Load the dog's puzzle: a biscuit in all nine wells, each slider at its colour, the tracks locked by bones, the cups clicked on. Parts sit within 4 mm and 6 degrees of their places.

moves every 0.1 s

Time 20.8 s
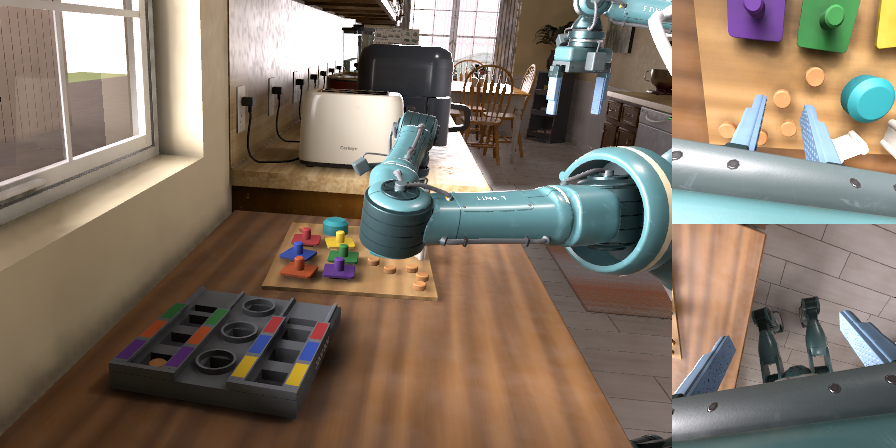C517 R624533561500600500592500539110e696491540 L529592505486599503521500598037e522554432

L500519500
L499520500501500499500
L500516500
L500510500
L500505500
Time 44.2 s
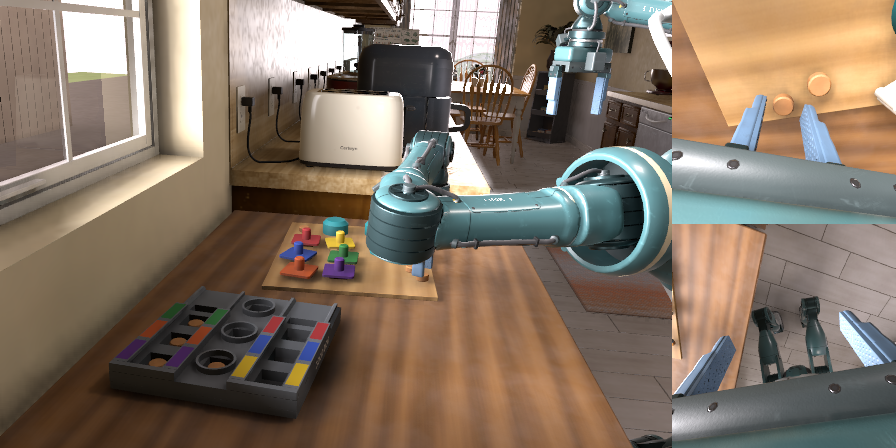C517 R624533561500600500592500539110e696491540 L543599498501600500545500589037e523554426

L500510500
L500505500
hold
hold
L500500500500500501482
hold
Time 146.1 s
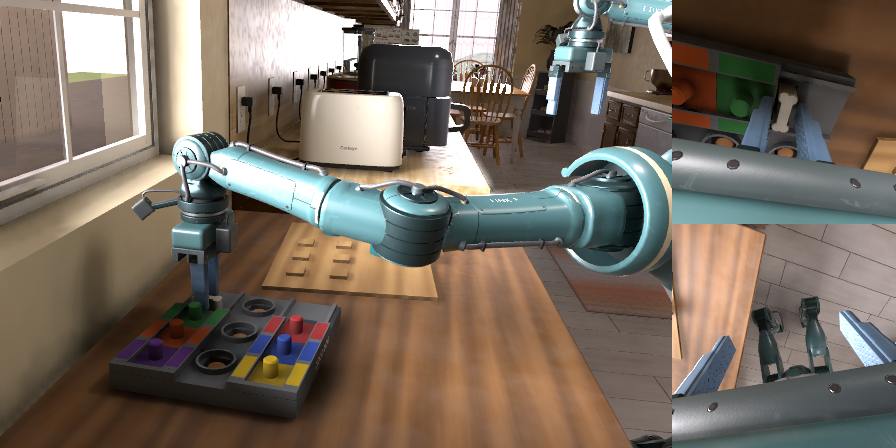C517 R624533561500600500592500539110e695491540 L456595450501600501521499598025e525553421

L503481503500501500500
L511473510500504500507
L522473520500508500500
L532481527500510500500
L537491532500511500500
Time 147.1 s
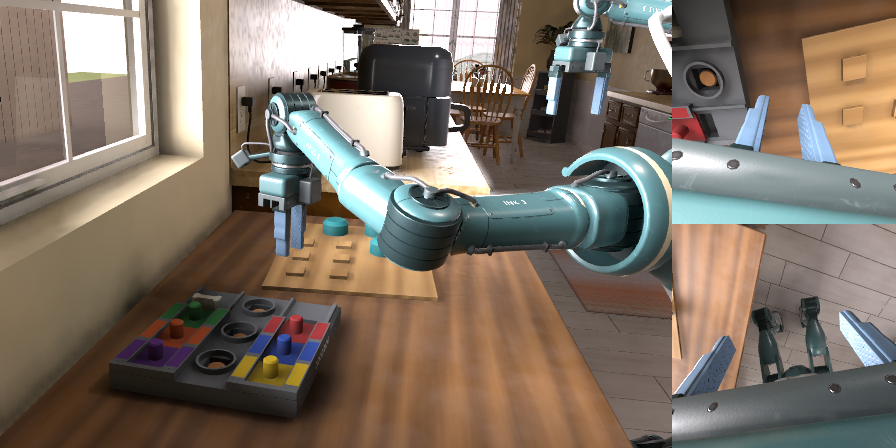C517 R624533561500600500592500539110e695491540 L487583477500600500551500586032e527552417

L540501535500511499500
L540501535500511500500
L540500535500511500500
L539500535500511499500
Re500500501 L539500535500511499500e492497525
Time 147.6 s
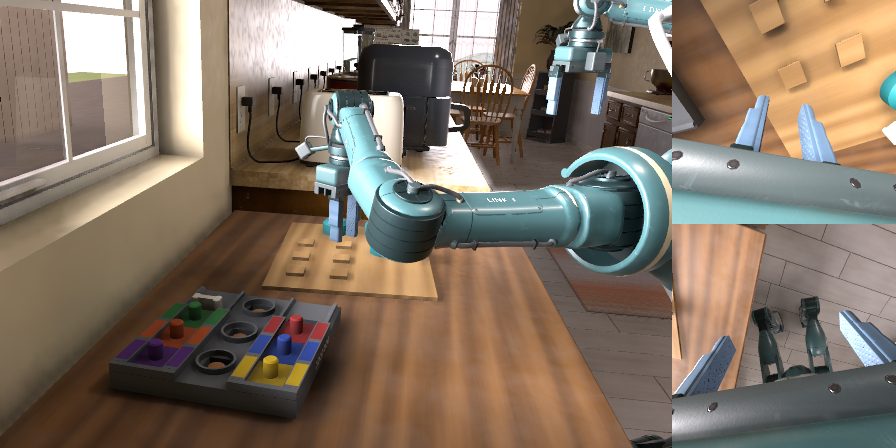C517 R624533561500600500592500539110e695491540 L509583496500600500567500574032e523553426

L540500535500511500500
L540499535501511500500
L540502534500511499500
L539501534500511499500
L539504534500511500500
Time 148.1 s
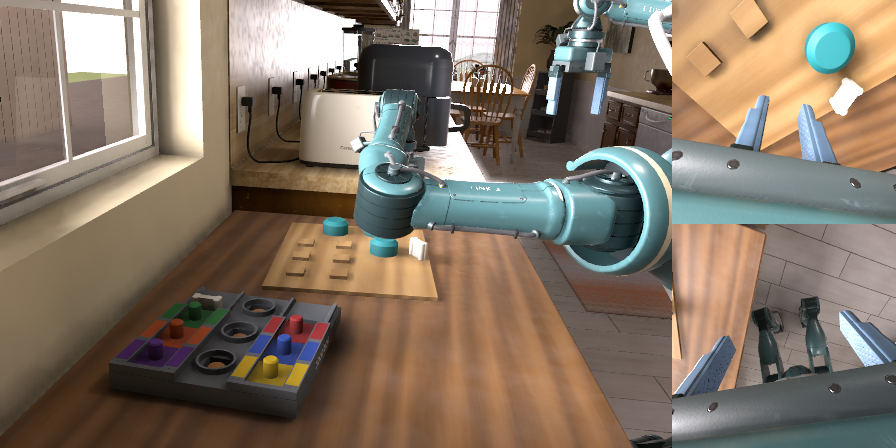C517 R624533561500600500592500539110e696491541 L529583513500600499580500560032e520551444

L537511533501510500500
L530517526501509500500
L520519517500508500500
L510514509500506499500
L504507504
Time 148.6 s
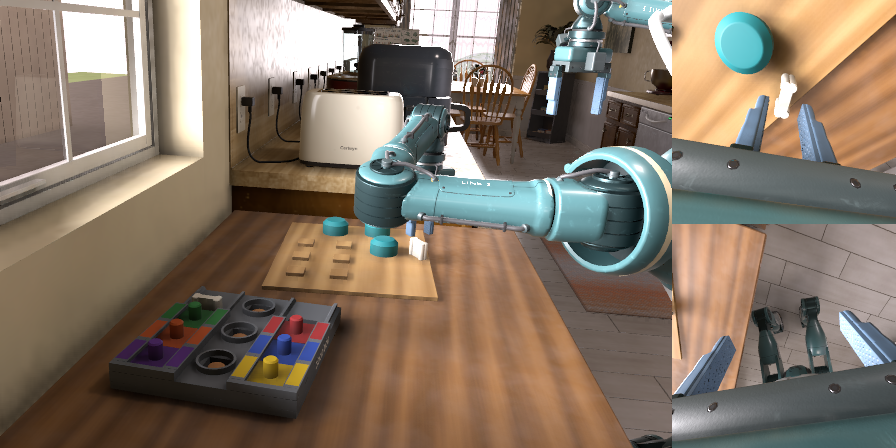C517 R624533561500600500592500539110e696491541 L545590527500600499589501545032e520553458

hold
hold
hold
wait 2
L499500499
hold
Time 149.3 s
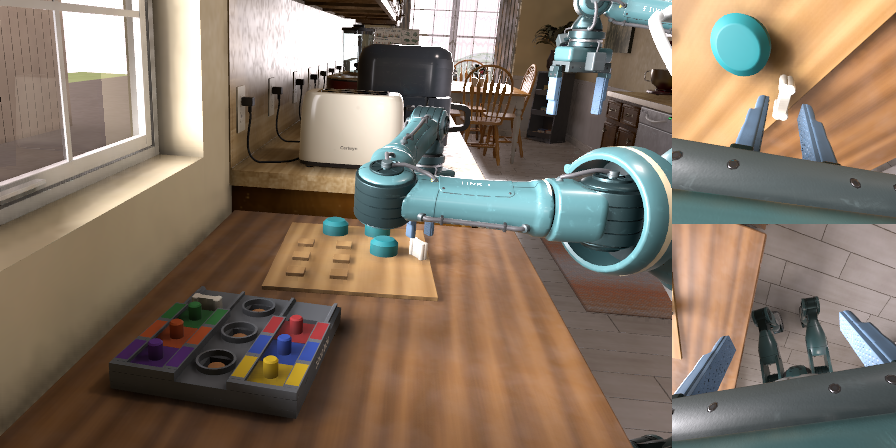C517 R624533561500600500592500539110e696491541 L545591527500600500590500544032e520553458

hold
hold
L500506500
L500513500
L500513500
L500510500
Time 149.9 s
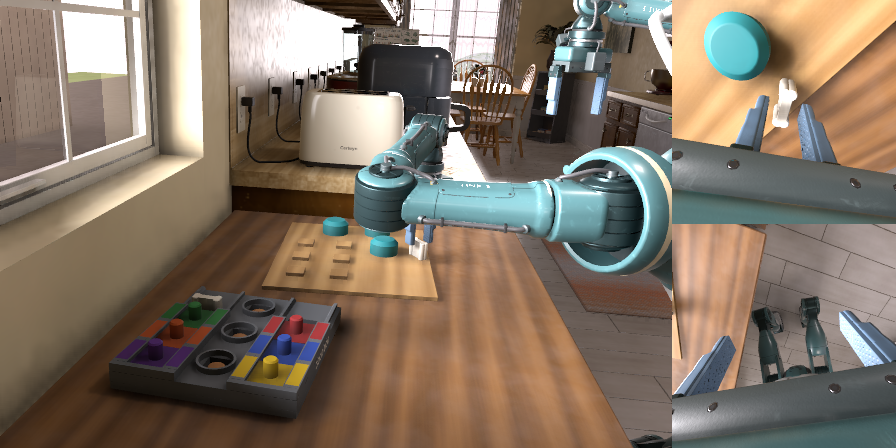C517 R624533561500600500592500539110e696491541 L545595527500600500590500544032e520554458

hold
hold
L500500500500500500477
hold
hold
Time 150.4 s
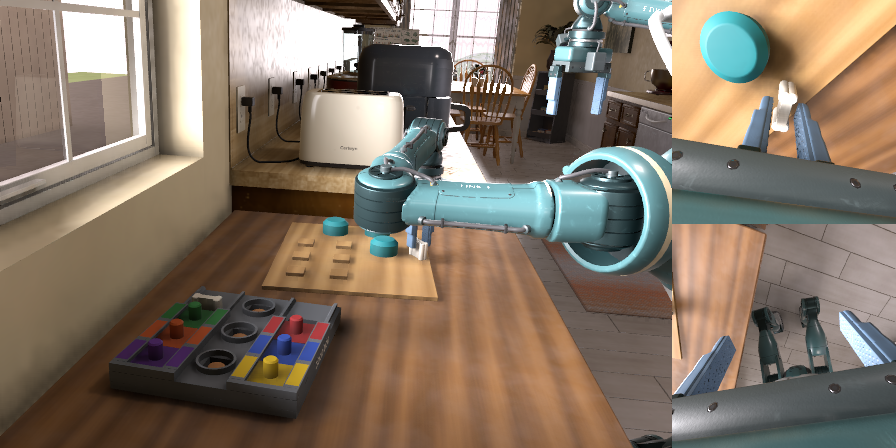C517 R624533561500600500592500539110e696491541 L545596527500600500590500544019e520555457

hold
hold
hold
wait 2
Re500500500 L499487498500498500500e500492499
L497473495500496500500
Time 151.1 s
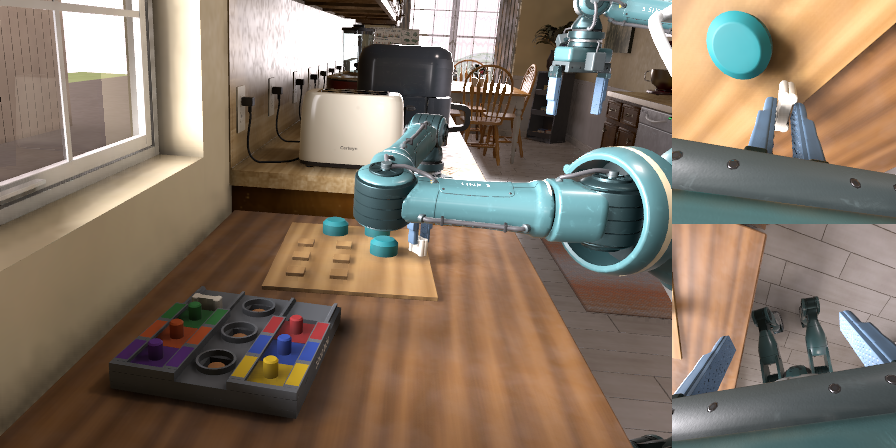C517 R624533561500600500592500539110e696491541 L545593527500600500589500546017e520553457

L493463488500493500500
L487461479500490500500
L480471468500488500500
L476486460500487500500
L473495456499487500500
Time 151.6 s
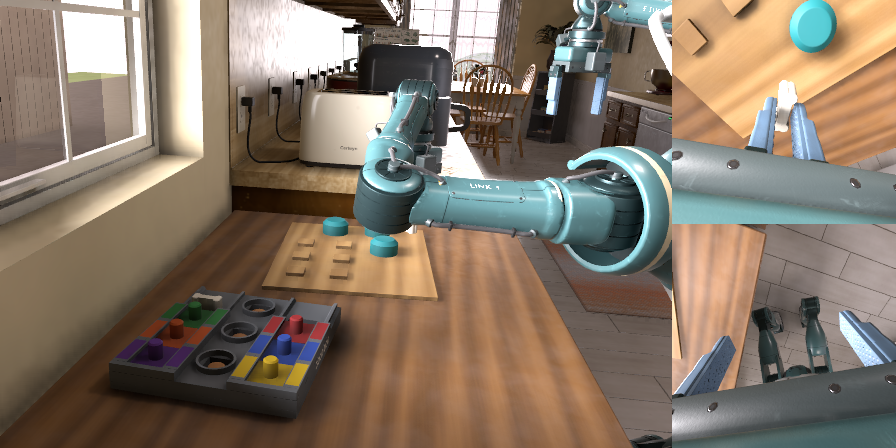C517 R624533561500600500592500539110e696491541 L535578511500600501578499563017e520550444

L472499455499488500500
L472501455500488500500
L473500455500488500500
L473500456499488500500
L472500456499487501500
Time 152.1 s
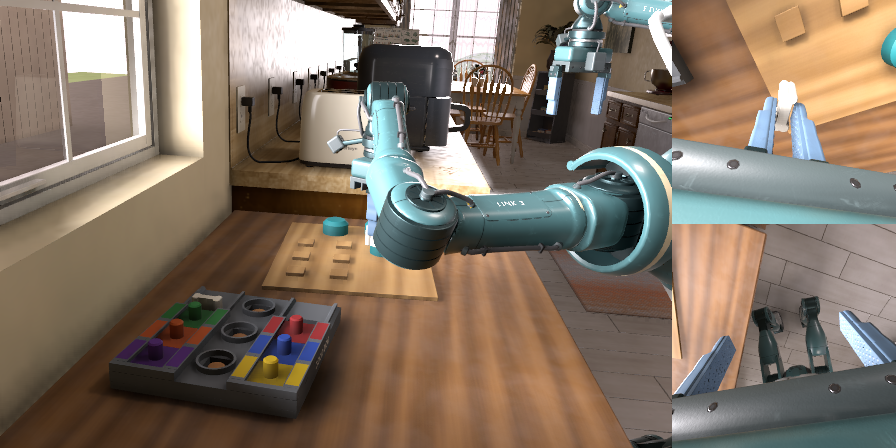C517 R624533561500600500592500539110e696491541 L520578486501600500561500579017e526552419

L472500455500487501500e517505465
L472500455500488500500e519504468
Re499499500 L472500455499488500500e520497470
L473500455499488500500e522489471
L473500456500488501500e524482472
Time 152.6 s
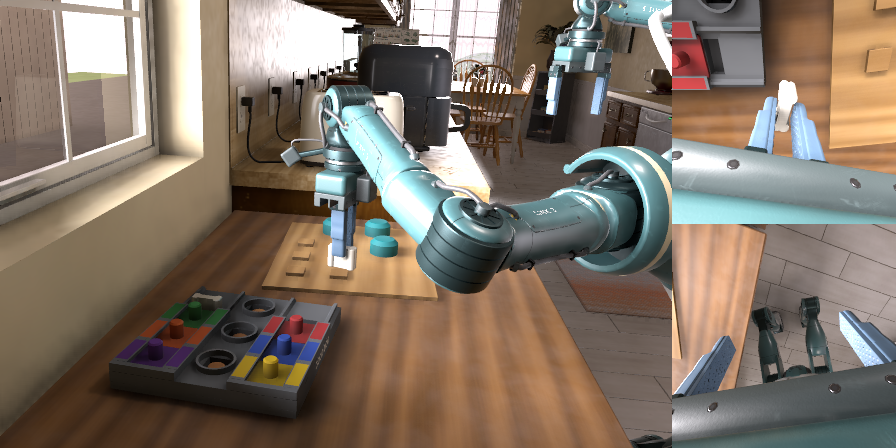C517 R624533561500600500592500539110e696491541 L504579461501600500540499591017e537551401

L473501457500488501500e523477477
L474508459499487501500e522473482
L477516464500488500500e519478486
L484521475500492500500
L492522488500496501500
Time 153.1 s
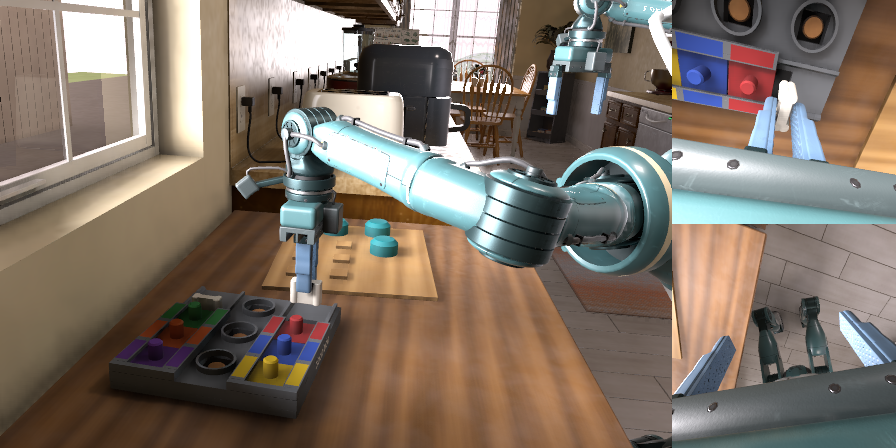C517 R624532561500600500592500539110e696491541 L493586443500600500522500598017e547541392

L498514497
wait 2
L500500500
hold
L500502500
L500505500500500499500
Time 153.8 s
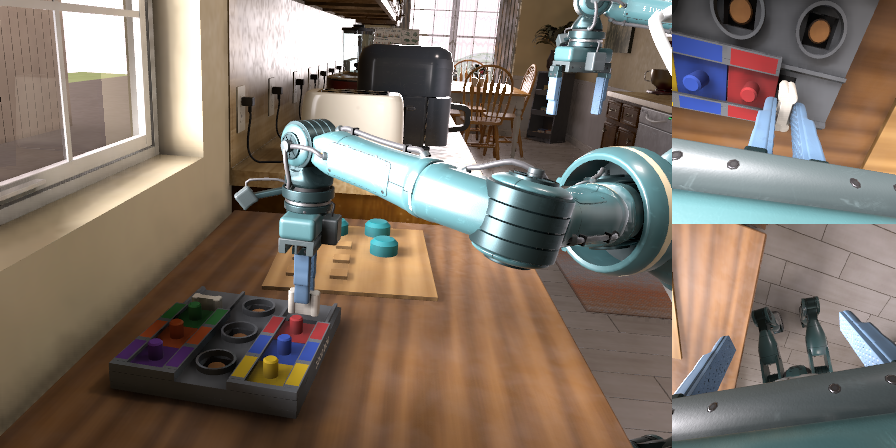C517 R624533561500600500592500539110e696491541 L493588443500600500521500598017e548541391

L500506500
L500506500
L500505500
L500505500
L500505501
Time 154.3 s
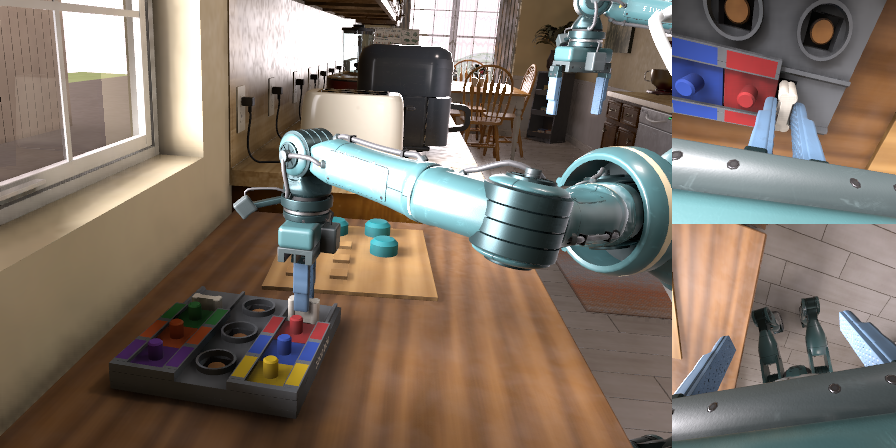C517 R624533561500600500592500539110e696491541 L493592443500600500521500598017e548541391

L500506500
L500506500
L500506500
L500507500
L500508500
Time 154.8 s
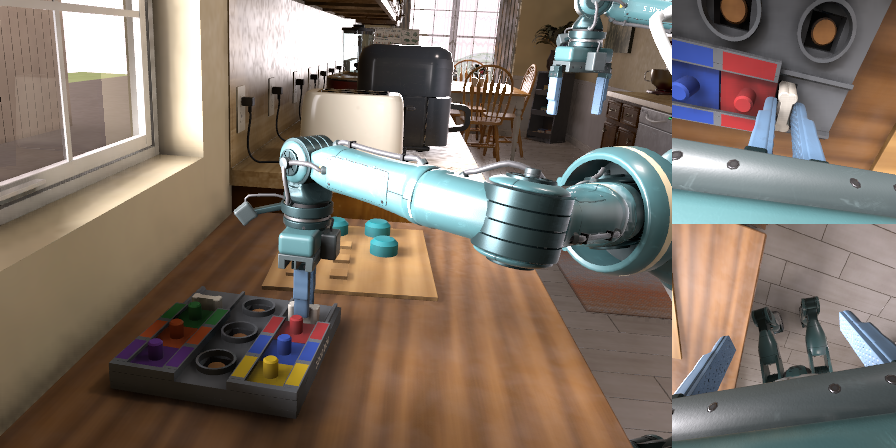C517 R624533561500600500592500539110e696491541 L493594443500600500521500598017e548541391

L500509500
L500510500
L500511500
hold
hold
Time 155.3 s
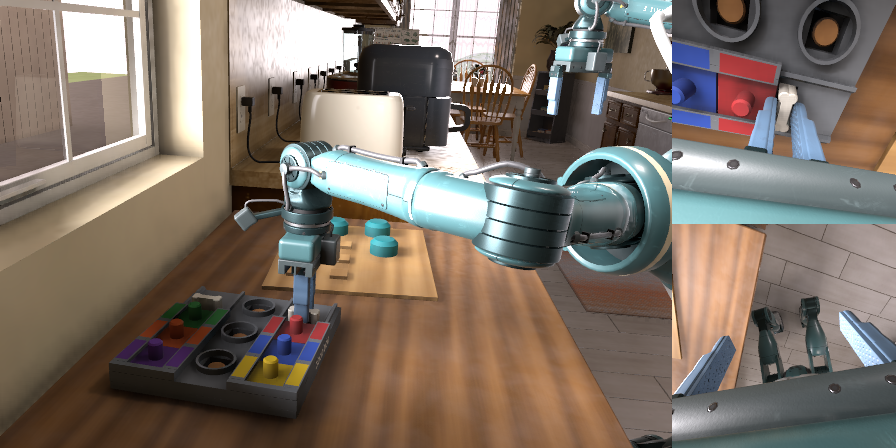C517 R624533561500600500592500539110e696491541 L493596443500600500521500598017e548541391

hold
L500503500
L500500500
L500499500
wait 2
L500499500500500500510
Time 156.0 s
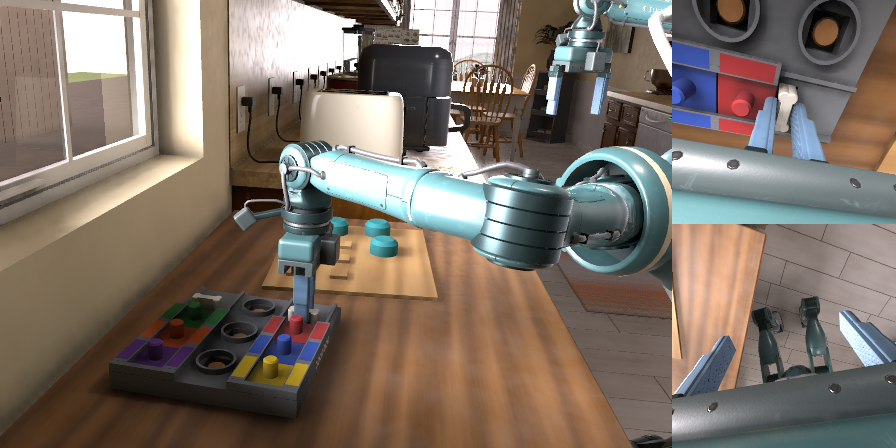C517 R624532561500600500592500539110e696491541 L493596443500600500521500598017e548541391

L500499500500500500508
hold
hold
L501493502
L502480504
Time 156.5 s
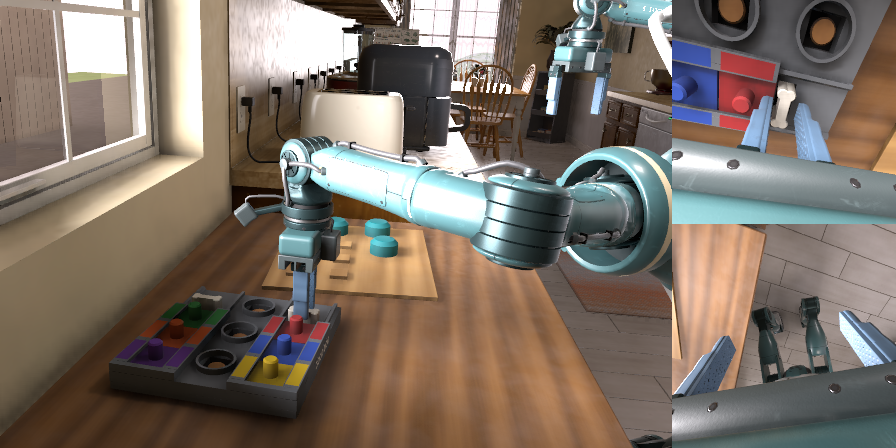C517 R624533561500600500592500539110e695491541 L493593443500600500521500598025e548541391

L506473514500500500540
L511474529500500500540e487503511
L516482541500500500540e481505517
L518492547500500500540e479506520
L520498549500500499540e477508524
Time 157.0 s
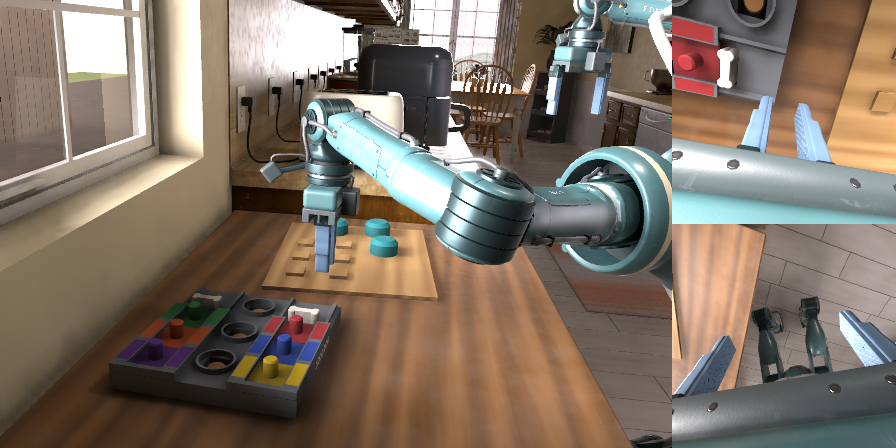C517 R624533561500600500592500539110e696491541 L500583462500600500521500598025e540542398

L520500549500500499540
L520501549500500500540
L520501549
L519501549
L519500550
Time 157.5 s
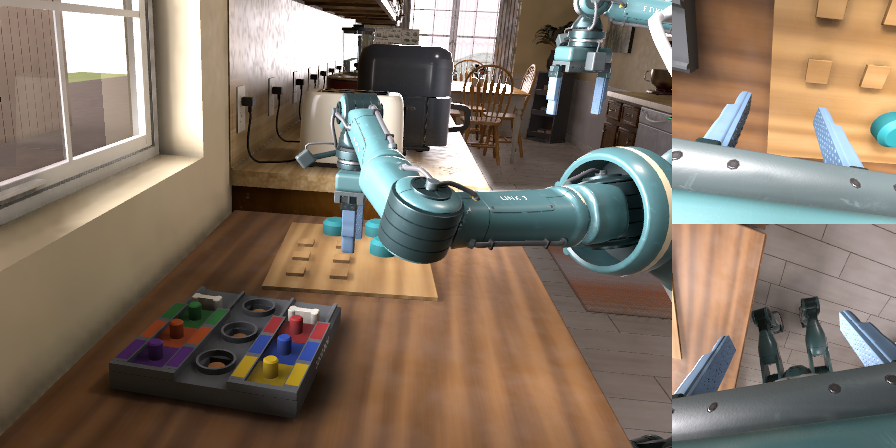C517 R624532561500600500592500539110e695491541 L510583487500600499521501598066e527550417

L519500549
L520500549
L520500550e489513552
L520501550e494508552
L519505548501500500500e497500545
